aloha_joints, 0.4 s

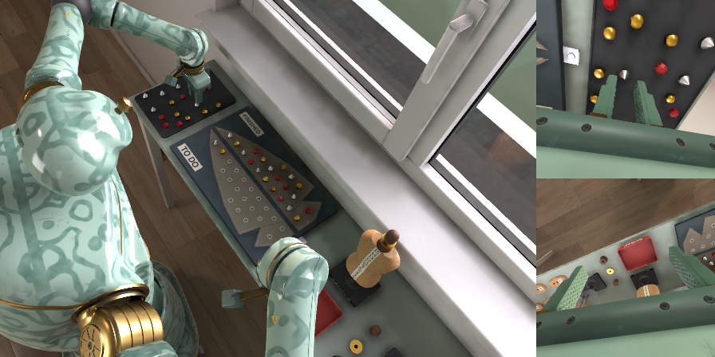R joints 147 71 -103 130 -106 130 -166, 342 -298 1094, 0 0 -100, 0 100 0, 110. L joints 112 74 -121 105 111 -83 65, 446 424 833, -1 1 -100, -18 98 2, 25. Torso joints 257. Base. Camera 202 -416 1847, 27 42 -87, 90 -44 7
[1.962, 1.292, -2.112, 1.841, 1.937, -1.457, 1.142, 0.23, 2.558, 1.237, -1.806, 2.267, -1.854, 2.262, -2.896, 1.00, 0.257, 0.000, 0.000, 0.000]

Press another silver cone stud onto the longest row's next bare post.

[1.886, 1.267, -2.120, 1.815, 1.871, -1.362, 1.120, 0.23, 2.559, 1.238, -1.806, 2.267, -1.854, 2.262, -2.897, 1.00, 0.257, 0.000, 0.000, -0.001]
